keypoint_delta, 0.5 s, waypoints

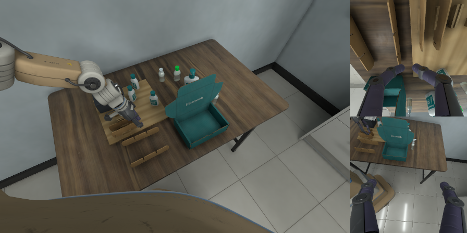R 433 316 104, -33 73 60, 85 -6 53, 126, tips 0 -74 146, 0 74 147. L -162 621 375, 26 96 12, -46 2 89, 15, tips 0 16 146, 0 -16 147. Base. Head 12 57. Camera 730, 0 84 54, 100 0 0

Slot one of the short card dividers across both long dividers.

R500500500500500500500500500 L434495540446508474448509475t500500500i500500500 B500500500
